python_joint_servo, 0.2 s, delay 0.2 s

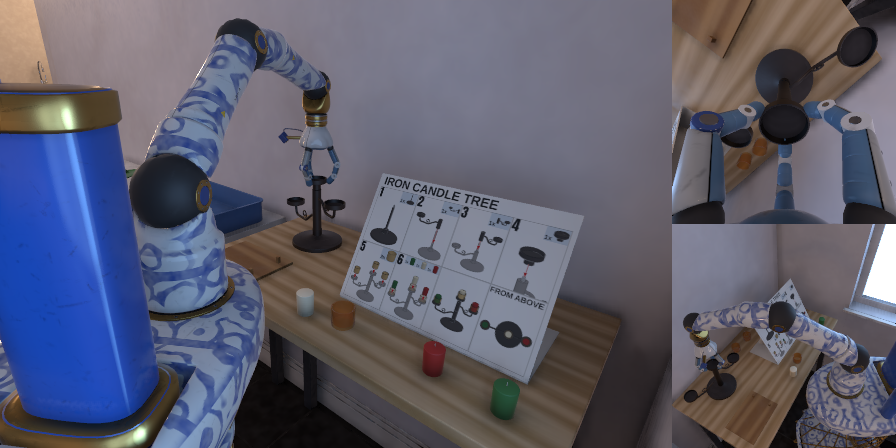R joints 4 46 -15 66 11 69 6, 638 -141 196, 0 1 -100, 90 -43 -1, 52, tips 0 -33 146, 29 17 146, -29 19 146. Torso joints 584. Base. Camera -481 -322 511, 92 10 -37, 11 -99 1
arm.servo_j([0.073, 0.806, -0.263, 1.145, 0.197, 1.207, 0.113])
arm.gripper.move(0.052)
arm.move_thumb(0.000, -0.033, 0.146)
arm.move_index(0.029, 0.017, 0.146)
arm.move_middle(-0.029, 0.019, 0.146)
torso.move(0.584)
base.move(0.000, 0.000, 0.000)

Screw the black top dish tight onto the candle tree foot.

arm.servo_j([-0.019, 0.831, -0.446, 1.149, 0.344, 1.227, 0.974])
arm.gripper.move(0.037)
arm.move_thumb(0.000, -0.022, 0.143)
arm.move_index(0.013, 0.010, 0.140)
arm.move_middle(-0.015, 0.007, 0.141)
